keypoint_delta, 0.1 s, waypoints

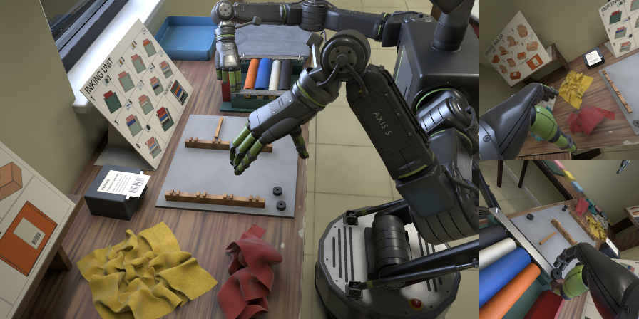R -52 737 1159, -1 100 0, 12 0 -99, 27, tips 15 25 124, 23 68 125, 6 68 125, -10 41 66, -22 39 60. L 31 500 553, -1 100 0, 99 1 10, 96, tips 15 12 123, 21 -106 124, 4 -106 125, -13 -107 122, -28 -104 102. Base. Camera 829, -3 67 74, 100 5 0

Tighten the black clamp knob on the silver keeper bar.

R501500501505500491494500508t500504500i500494500m500494500r500500500l500500500 L501500500499500500499499502 B500500500
